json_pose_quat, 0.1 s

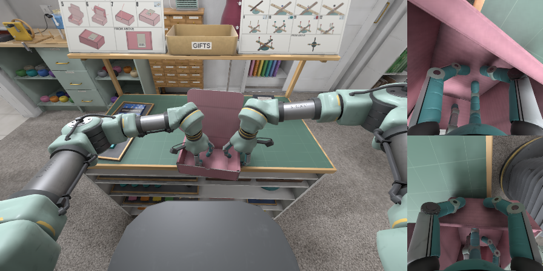R 472 -138 35, 8 5 -100, -79 61 -3, 41, tips 0 -29 145, 23 13 145, -26 15 145. L 484 11 13, 7 -14 -99, 60 80 -8, 29, tips 0 18 140, 16 -10 141, -26 -15 146. Base. Head 0 46. Camera 103 0 545, 69 0 -72, 0 -100 0
{"right": {"position": [0.472, -0.138, 0.035], "rotation": [0.047, -0.442, 0.896, 0.005], "gripper": 0.041, "thumb": [0.000, -0.029, 0.145], "index": [0.023, 0.013, 0.145], "middle": [-0.026, 0.015, 0.145]}, "left": {"position": [0.484, 0.011, 0.013], "rotation": [0.054, 0.311, 0.947, -0.058], "gripper": 0.029, "thumb": [0.000, 0.018, 0.140], "index": [0.016, -0.010, 0.141], "middle": [-0.026, -0.015, 0.146]}, "base": [0.000, 0.000, 0.000], "head": [0.001, 0.803]}

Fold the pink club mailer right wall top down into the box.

{"right": {"position": [0.473, -0.140, 0.029], "rotation": [0.012, -0.440, 0.897, -0.046], "gripper": 0.031, "thumb": [0.000, -0.024, 0.144], "index": [0.018, 0.011, 0.144], "middle": [-0.020, 0.012, 0.144]}, "left": {"position": [0.481, 0.012, -0.004], "rotation": [0.049, 0.310, 0.947, -0.063], "gripper": 0.045, "thumb": [0.000, 0.030, 0.146], "index": [0.027, -0.015, 0.146]}, "head": [0.002, 0.803]}
